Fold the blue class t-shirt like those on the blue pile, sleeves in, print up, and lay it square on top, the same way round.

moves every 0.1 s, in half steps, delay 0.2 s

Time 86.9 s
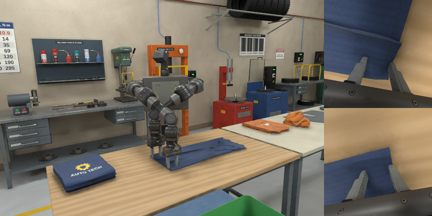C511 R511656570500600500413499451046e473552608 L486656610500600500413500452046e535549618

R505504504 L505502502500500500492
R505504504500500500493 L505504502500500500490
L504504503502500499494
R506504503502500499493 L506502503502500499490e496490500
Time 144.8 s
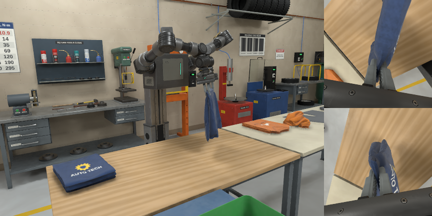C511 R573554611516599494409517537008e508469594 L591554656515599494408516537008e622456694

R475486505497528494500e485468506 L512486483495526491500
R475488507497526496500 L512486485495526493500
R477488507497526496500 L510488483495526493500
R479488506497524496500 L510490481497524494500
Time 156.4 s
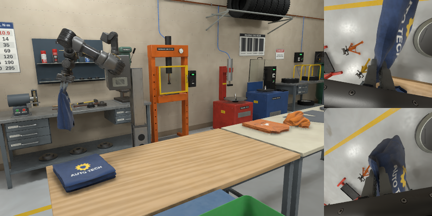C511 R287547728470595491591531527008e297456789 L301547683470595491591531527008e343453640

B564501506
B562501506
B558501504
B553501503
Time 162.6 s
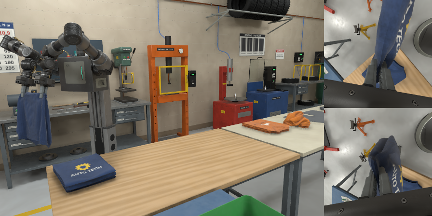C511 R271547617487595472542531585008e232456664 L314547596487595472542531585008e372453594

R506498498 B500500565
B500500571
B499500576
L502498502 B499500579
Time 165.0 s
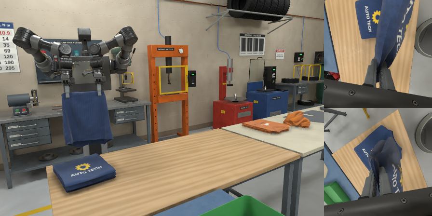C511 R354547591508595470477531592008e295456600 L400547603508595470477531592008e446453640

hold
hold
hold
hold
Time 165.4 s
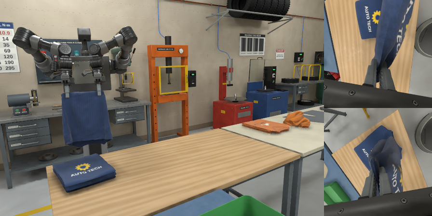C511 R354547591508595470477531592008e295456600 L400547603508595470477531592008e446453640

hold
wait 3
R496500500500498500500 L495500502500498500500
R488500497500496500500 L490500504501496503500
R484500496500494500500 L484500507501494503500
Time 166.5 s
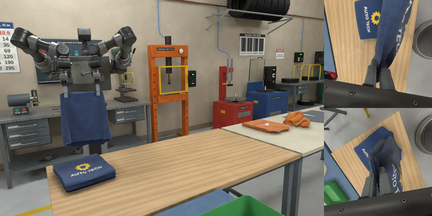C511 R352547590509595471473530591008e291456600 L397547604508595471473530592008e443453639

R478500495502490501500 L474500511502490501500
R478502495502490501500 L472502510502490501500
R478502495502490501500 L472502510502490501500
R478500495502488501500 L470500509502490501500
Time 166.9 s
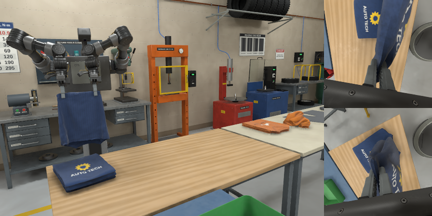C511 R347547589510596473468529590008e285457599 L392547605510596472468529590008e437453637

R477500493502488501500 L470500509502488501500
R477500493502488501500 L469500511502488501500
R476500495501490503500 L469500511502488501500
R478500495501490503500 L471500512502490501500
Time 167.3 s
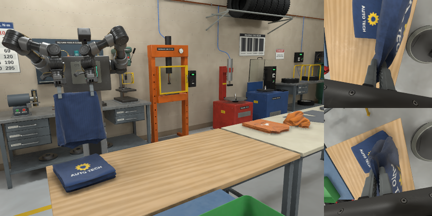C511 R343548588512596475461528588008e279459599 L386548607512596474461528588008e431453636

R479500494502490501500 L472500510501490503500
R481500494502490501500 L473500508501490503500
R481500494502490501500 L473502508502490501500
R483500495500490500500 L473502508502490501500
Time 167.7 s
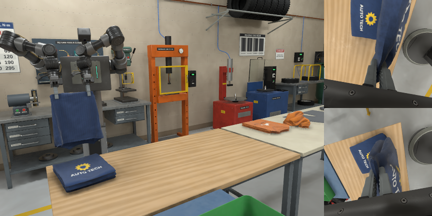C511 R338548587513597477454526585008e273460600 L380548609513596476454527585008e425453635

R483500495500490500500 L475500509502490501500
R484500498501492503500e481496505 L477500508502490501500
R486500498501494503500e485496505 L480500507502492501500
R488500497502494501500e485500505 L482500508502494501500
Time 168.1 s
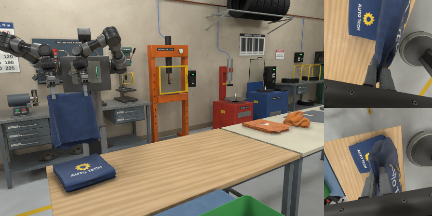C511 R335548585514597479448526582008e267461600 L375548611514597479448525582008e419453634

R490500498502494501500 L485500505501494503500
L490500503
L497500501500498500500
R500500500
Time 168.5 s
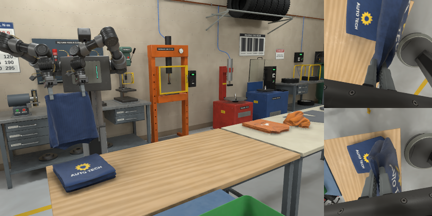C511 R332548585514597480444524580008e265461601 L371548612514597480444524580008e415454633

hold
hold
hold
hold
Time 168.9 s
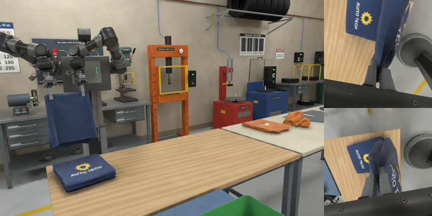C511 R331548585514597481444524579008e264461601 L370548612514597480444524579008e415454633

hold
hold
hold
hold
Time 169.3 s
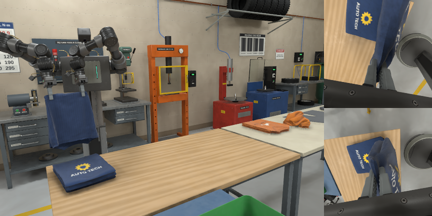C511 R331549585514597481444524579008e264461601 L370548612514597480444524579008e415454633

hold
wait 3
R502508501e500508500 L499508502e498504504
R502524501e500524500 L499524502e498520504
R500540500e498542499 L500540500e499538502
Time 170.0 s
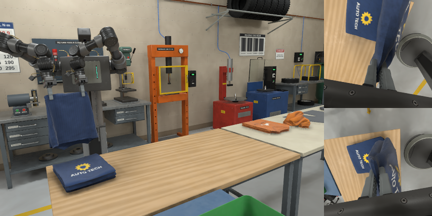C511 R331549585514597481444524579008e264461601 L370548612514597480444524579008e415454633

R498552499e499550497 L501552498e501550498
R500560500e500554496 L500560500e500554496
R500552500e501550498 L500552500e499550497
R500544500e500546500 L500544500e500546500
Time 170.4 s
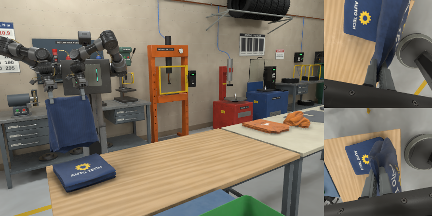C511 R331556585514597480444524579008e264469601 L370556612514597480444524579008e414461634

R499538502e497542501 L501540503e502542501
R501530503e498536504 L501532503e503536503
R501516503e498520506 Le502520505
hold
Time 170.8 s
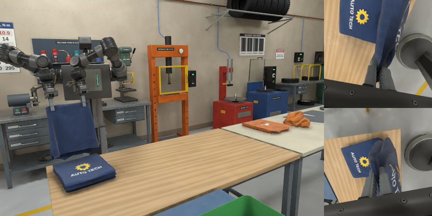C511 R331566585514597481444524579008e264479600 L370566612514597480444524579008e414471633

R500498500
hold
hold
hold
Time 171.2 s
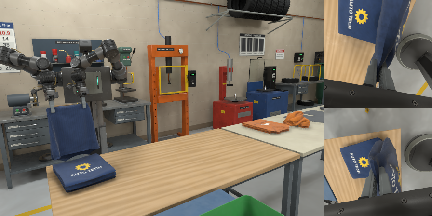C511 R332568585514597480444524579008e264481601 L370568612514597480444524579008e415473634

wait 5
R504502495 L504504495
R509504489500498500500 L509506489
R511508483 L513508484502500501500
R514510482 L514508482
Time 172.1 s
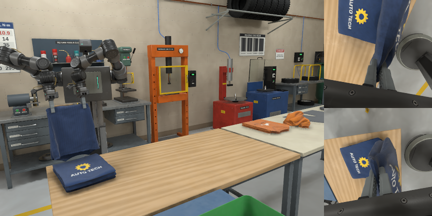C511 R332568584514597480444524579008e265482601 L371569612514597480444524579008e415473634

R515510480 L515510480501500503500
R515510478501500503500 L515510478
R518512477 L518512477501500503500
R519514475502500501500 L519514475
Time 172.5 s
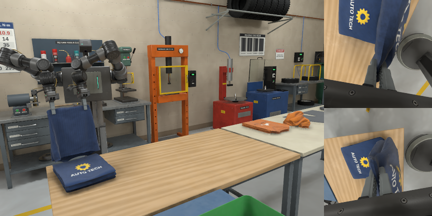C511 R334570581514597481444524579008e267483599 L373570608513597481444523580008e417475633

R519516473502500501500 L519518473504500502500
R519518473504500502500 L519520473
R519522473503500503500 L519522473504498502500
R520524472503500503500 L520524472503498503500
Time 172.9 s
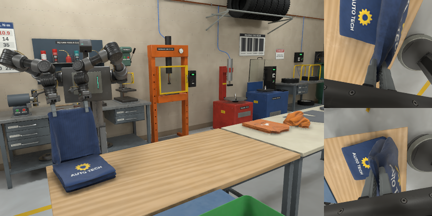C511 R338573575513598482443522580008e272486597 L377573603512598483444521580008e421478631

R520526472 L520526472503500503500
R523528470504500502500 L523528470503500503500
R523530470504500502500 L521528470503500503500
R521530470503498503500e542516491 L521530470503500503500
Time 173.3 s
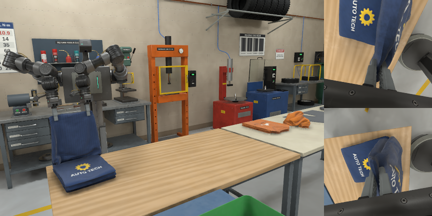C511 R342578570511598485443519580008e279490594 L381579597511598485443518580008e424483629

R520530472503498503500 L520532472503500503500
R520530472503500503500 L522532472505498504500
R522530472505500504500 L522530472
R520530472 L519528473504500502500
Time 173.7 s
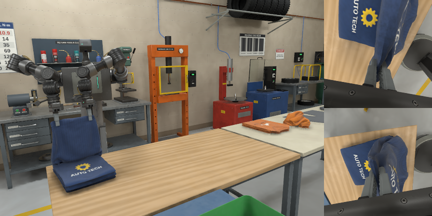C511 R346584563509599487442515580008e287494593 L385585591508599488443515581008e427489627

R519528473504500502500 L518528473504500502500
R517528474504500502500 L517528474505500504500
R516528476503500503500 L517528474
R516528476503500503500 L518528477503500503500
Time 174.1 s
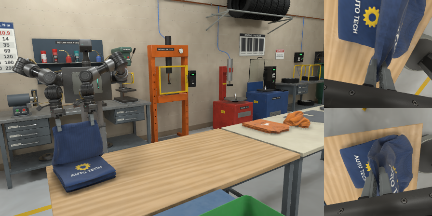C511 R351591558507599490442512581008e295499591 L390591585507599491443511581008e428494625

R518526477 L517526479503500503500
R515524478502500501500 L517524479
R514522482503500503500 L515522480504500502500
R513520484 L511520483
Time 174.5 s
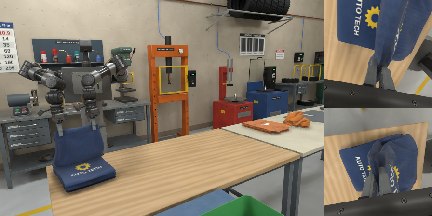C511 R354597553505600493442509581008e304505591 L393597580504600493443508582008e429500624

R511518483 L510520485
R510516487502500501500 L510516487501498503500
L505508493
R501502498
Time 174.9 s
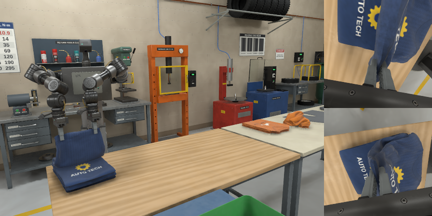C511 R357601549504600495442506581008e311509592 L396601576504600495443506582008e428504623

hold
hold
hold
L500500500
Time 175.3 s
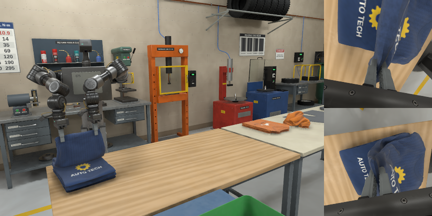C511 R358602548503600495442506581008e313511592 L397602575503600495442505581008e429505623

R502500501
hold
hold
hold
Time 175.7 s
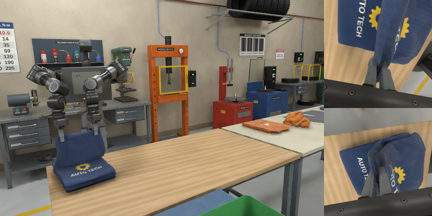C511 R358602548503600495442506581008e313511592 L396602575503600495442505581008e429505623

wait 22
R499500502 L499500502
R497500503 L498500504 B502500501
R497500507 L497500507 B503500501
R497498507 L497500507502502501500 B504500502
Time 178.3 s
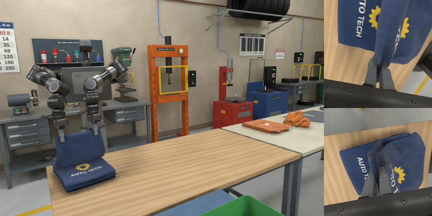C511 R358602548503600495442506581008e313511592 L396602575503600495442505581008e429505623

R496500509 L496500509 B505500502
R493498512 L495498513 B507500503
R491500516 L492498514 B508500503
R490500518 L489500515 B508500503
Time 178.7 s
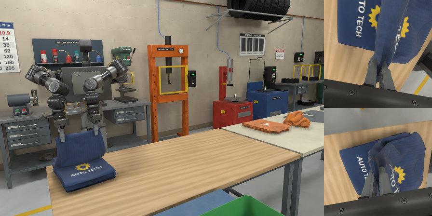C511 R358602548503600495442506581008e312510590 L397603576503600496443505582008e430505622

R488500519502502501500 L489500517 B509500503
R484498522 L489500521500502500500 B511500504
R485498524 L489498521 B512500505
R486500522 L489500521 B512500505
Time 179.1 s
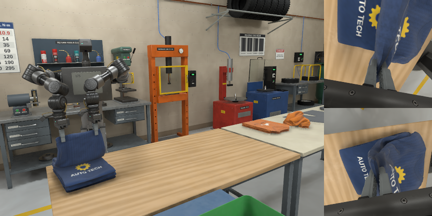C511 R358602548503600495442506581008e310509585 L397603576503600496442505581008e432504619

R484500526500502500500e475488498 L486500522 B513500505
R481500529 L483500525500502500500e493488501 B514500505
R480500531500502500500 L482498527e491488500 B515500506
R480500530 L481498529e497492501 B515500506
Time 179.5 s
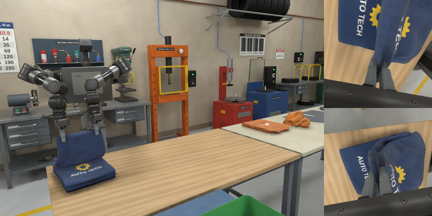C511 R359602548503600495441506581008e308507579 L398603576503600496442505581008e436504616

R480500530502502501500 L481500529502502501500 B516500506
R479500532502502501500 L480500528 B516500506
R479498532 L480500528502502501500 B517500507
R475500535500502500500 L479500532500502500500 B517500507
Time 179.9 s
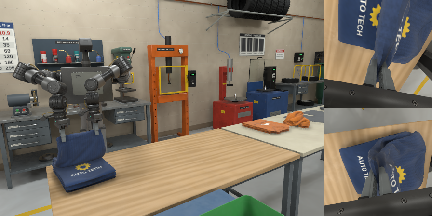C511 R359602548503600495441506581008e306506571 L398602576503600496441505581008e438502611

R475500535500504500500 L478500532500502500500 B517500506
R474500536 L478500532500502500500 B517500506
R476498535502502501500 L478500532502502501500 B517500507
R477500533502502501500 L478500531502502501500 B517500507
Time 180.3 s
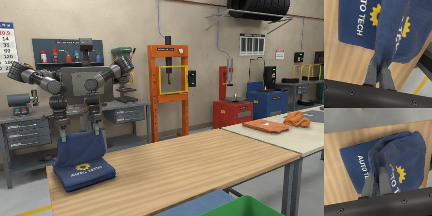C511 R359602548503600495441506581008e304505563 L398602576503600496441505581008e441501606

R477500533 L478500531500502500500 B518500507
R474500534500502500500 L478500531500504500500 B518500507
R474500534 L478498529 B517500507
R475500535502504501500 L478498529502502501500 B516500506
